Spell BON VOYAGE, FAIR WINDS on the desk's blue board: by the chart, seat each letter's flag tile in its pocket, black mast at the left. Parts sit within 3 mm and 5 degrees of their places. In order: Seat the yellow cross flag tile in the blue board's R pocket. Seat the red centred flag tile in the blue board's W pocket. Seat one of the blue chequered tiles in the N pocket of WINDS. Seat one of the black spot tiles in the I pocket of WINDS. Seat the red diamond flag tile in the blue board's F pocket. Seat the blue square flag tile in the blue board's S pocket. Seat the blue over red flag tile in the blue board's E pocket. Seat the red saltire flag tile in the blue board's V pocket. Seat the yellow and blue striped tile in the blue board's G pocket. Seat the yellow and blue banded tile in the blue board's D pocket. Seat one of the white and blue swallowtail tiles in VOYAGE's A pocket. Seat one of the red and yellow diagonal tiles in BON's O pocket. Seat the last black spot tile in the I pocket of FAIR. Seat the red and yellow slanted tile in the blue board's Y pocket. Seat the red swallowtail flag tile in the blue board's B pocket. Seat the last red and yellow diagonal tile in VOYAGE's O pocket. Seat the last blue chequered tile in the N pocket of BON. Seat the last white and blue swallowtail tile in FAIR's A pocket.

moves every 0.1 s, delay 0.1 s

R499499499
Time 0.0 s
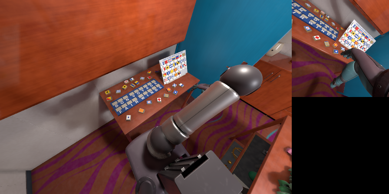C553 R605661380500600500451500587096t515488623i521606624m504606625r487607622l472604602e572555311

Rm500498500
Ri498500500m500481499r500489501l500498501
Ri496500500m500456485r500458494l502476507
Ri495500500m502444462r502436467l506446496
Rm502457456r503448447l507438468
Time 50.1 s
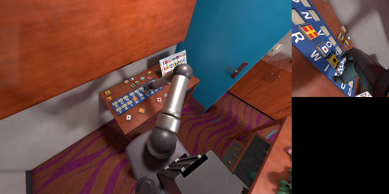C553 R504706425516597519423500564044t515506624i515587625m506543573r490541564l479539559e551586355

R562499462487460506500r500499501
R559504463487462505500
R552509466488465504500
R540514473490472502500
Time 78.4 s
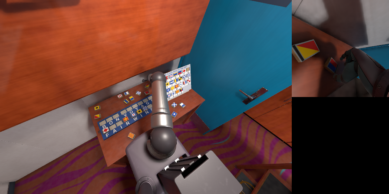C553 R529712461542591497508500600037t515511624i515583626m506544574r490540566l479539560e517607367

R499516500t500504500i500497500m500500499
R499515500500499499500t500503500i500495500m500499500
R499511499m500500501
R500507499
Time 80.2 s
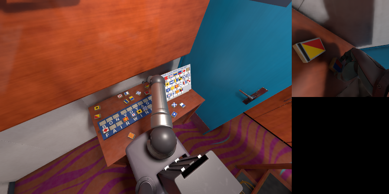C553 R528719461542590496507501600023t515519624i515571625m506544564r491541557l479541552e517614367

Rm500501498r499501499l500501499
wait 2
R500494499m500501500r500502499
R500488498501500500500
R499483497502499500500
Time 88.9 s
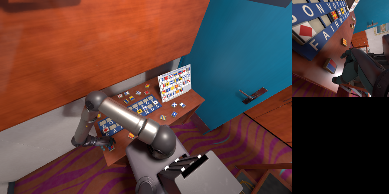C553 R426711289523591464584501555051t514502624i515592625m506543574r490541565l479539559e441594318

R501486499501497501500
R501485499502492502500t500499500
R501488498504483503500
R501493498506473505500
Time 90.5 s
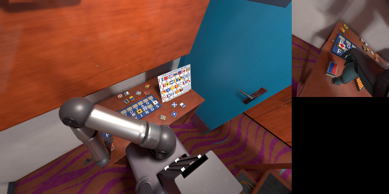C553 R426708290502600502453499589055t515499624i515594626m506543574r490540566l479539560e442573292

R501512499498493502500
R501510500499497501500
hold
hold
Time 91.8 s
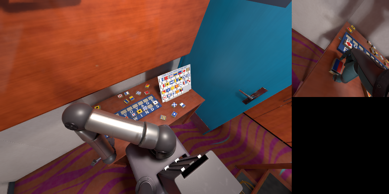C553 R427718290500600500445500584035t515512625i515581625m506543574r490540566l479539559e437583293

Rt500499500i500499500m500500501
Rt500504500i500495500m500500499r500500499l500500499
Rt501510499i501490499m500500497r500500497l500500497
Rt501514499i501487499
Rm500500497r500500497
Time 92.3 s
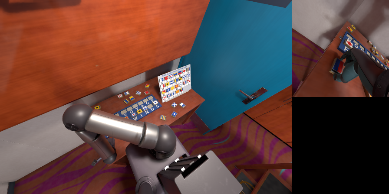C553 R427719290500600500445500584034t515513625i515579625m506544573r490541564l479539558e437584293

Rt500514498i501486498m500500497r500500497l500500498
Rm500500497l501500498
R501496500m500500497r500500497l501501498
R501490500m500500497r500500497l500501498
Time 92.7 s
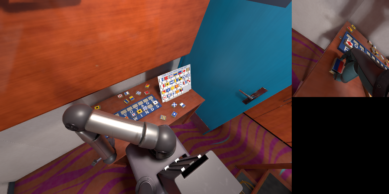C553 R427719290500600500445500584033t515513624i515579625m506544569r491540561l479539556e437584293

R502481502
R505472506501502500500t501512499i502488499m500500497r499501497l500500498
R512467516501506499500m500500497l500501498
R521467530501511499500i501489499
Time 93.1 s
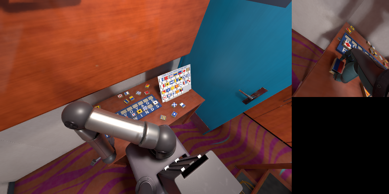C553 R427714290500600500446500584033t515513624i515579625m506544566r490541558l479540553e439579293

R531474544501516499500i501488498m500501498r500501499l500501499
R538482555501519498500
R542489560501522498500
R544493563501523498500t501513499r500501499l500500499
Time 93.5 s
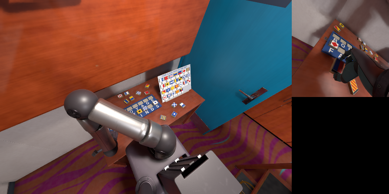C553 R437704305502600501462499592034t515513624i515579625m506545563r490542557l478542552e447567302

R545494564501523498500t501514498i501487498
R545495564500523497500
R545496564500523497500
R544496564500523497500
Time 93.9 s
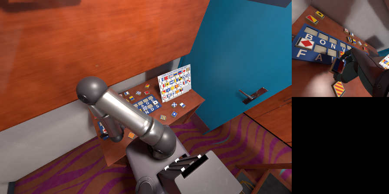C553 R451703326505600501487500599034t515513624i515579625m506545563r490543556l478541551e455564314

R544497564501523498500
R544498564500523498500
R545498564500524498500
R545499564500524498500
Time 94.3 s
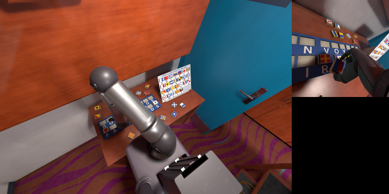C553 R465702348507600499514500599034t515513624i515579625m506545563r490543556l478541551e463563324

R545499564500523497500
R544500564500523497500
R544501565499523498500
R544502565499523498500
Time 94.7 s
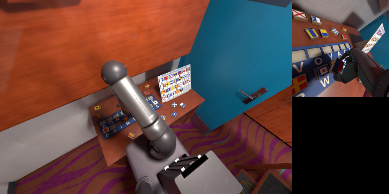C553 R479702369510599496540500592034t515513624i515579625m506545563r490543556l478541551e470564333

R545502565499523498500
R545503564499523498500
R545504564499523498500
R545505563499523498500
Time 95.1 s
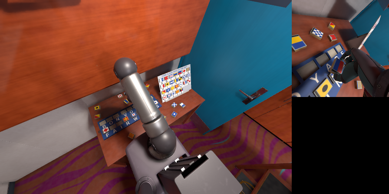C553 R492703388510599493560500580034t515513624i515579625m506545563r490543556l478541551e478567342

R542507559499522499500
R538510553499519499500
R529514541499515500500
R519515526499510500500
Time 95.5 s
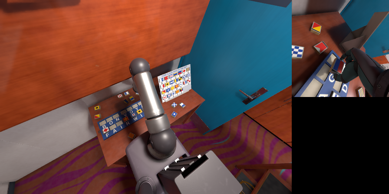C553 R505706408510599489578499562034t515513624i515579625m506545563r490543556l478541551e491576354

R510514513t502514499
R504511505
R502507502
R500504500
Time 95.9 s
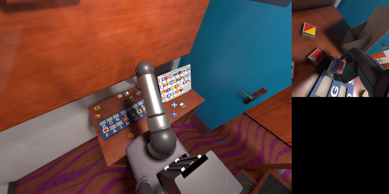C553 R510710415509599487583500555034t516513624i515579625m506545563r490543556l478541551e496584359

hold
hold
hold
R501503497
R502507495499500500500
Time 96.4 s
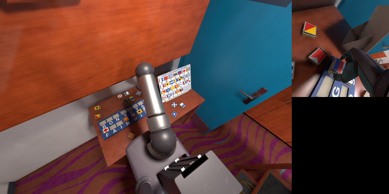C553 R510712415509599487583500555034t516513624i515579625m506545563r490543556l478541551e496585359

R502509496
R501509498
R500507500
R499505501501500500500
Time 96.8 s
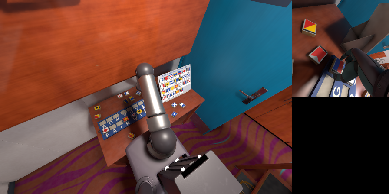C553 R510715414509599486583500555034t516513624i515579625m506545563r490543556l478541551e496587360

R500503500505500502500
R501503497509500505500
R503503495511500507500
R503503495510500507500e485494493
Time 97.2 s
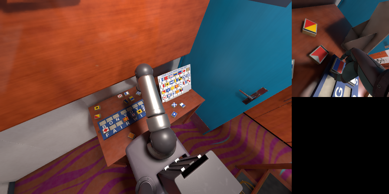C553 R510716414507599490583500555034t515513624i515579625m506545563r490543556l478541551e495587360

R502502496507500505500
hold
hold
hold
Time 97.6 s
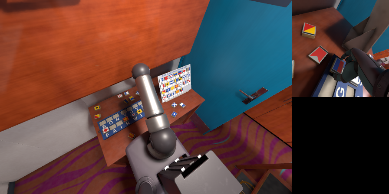C553 R510717414500600499583500555034t516513624i515579625m506545563r490543556l478541551e491585358

hold
Rt500510499i500490499
R501499499t500503500i500497500
R501498499t500499500i500501500
R501496499t500497500i500503500
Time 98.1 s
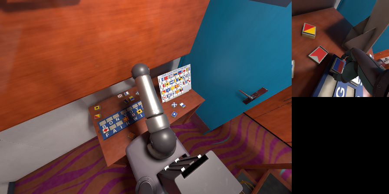C553 R510717414500600499583500555035t516512625i515580625m506545563r490543556l478541551e491585358

R501491500t500495500i500505500
R499484499501500500500t500492500i501509500m500499505r500500503l500499504
R494477497504500497500t499494500i500507500m500498507r500499504l500499503
R485473494509501494500t499497500i500504500m500498508r500498507l501498506
